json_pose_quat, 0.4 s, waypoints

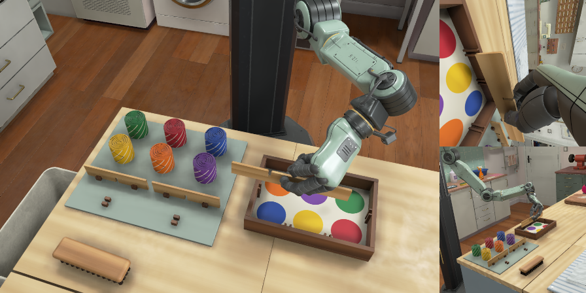R 719 -121 129, -30 -66 -69, 91 -41 1, 0, tips 19 47 148, 31 65 150, 8 66 149, -13 51 68. Camera 1175 -313 801, -64 6 -76, 13 99 -3
{"arm": {"position": [0.719, -0.121, 0.129], "rotation": [0.217, 0.772, 0.497, -0.332], "gripper": 0.000, "thumb": [0.019, 0.047, 0.148], "index": [0.031, 0.065, 0.150], "middle": [0.008, 0.066, 0.149], "ring": [-0.013, 0.051, 0.068]}}

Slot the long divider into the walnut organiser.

{"arm": {"position": [0.726, -0.062, 0.102], "thumb": [0.022, 0.071, 0.138], "index": [0.028, 0.052, 0.145], "middle": [0.007, 0.055, 0.144], "ring": [-0.013, 0.050, 0.068]}}
